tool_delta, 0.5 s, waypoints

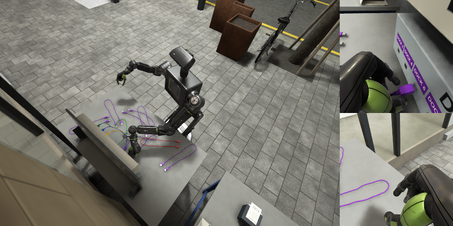R -391 1125 1096, -9 79 -61, -99 0 14, 18, tips 15 24 124, 15 70 125, 6 43 74, -10 40 66, -22 39 59. L -218 1253 419, -42 74 -52, -78 -1 63, 12, tips 15 -28 124, 15 -66 126, 7 -44 67, -10 -41 60, -22 -40 54. Base. Camera 1310, 6 82 57, 100 -8 0

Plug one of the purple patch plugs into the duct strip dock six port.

R500500500500500500499t500500500i500500500m500500500r500500500l500500500 L493500496500512503498t500499500i500501500m499500506r500501506l500501504 B500500500
